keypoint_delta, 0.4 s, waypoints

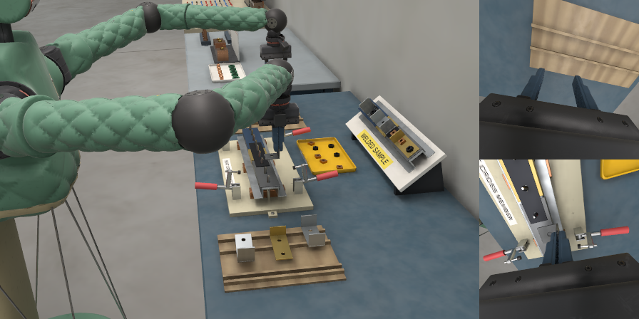R 86 610 1359, 0 100 -1, 100 0 10, 2. L 117 576 1936, 1 100 0, -99 1 -11, 52. Base. Camera 748, -2 43 90, 100 4 0

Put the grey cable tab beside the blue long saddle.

R468498643504499502495499502 L500500500500500500500500500 B500500500
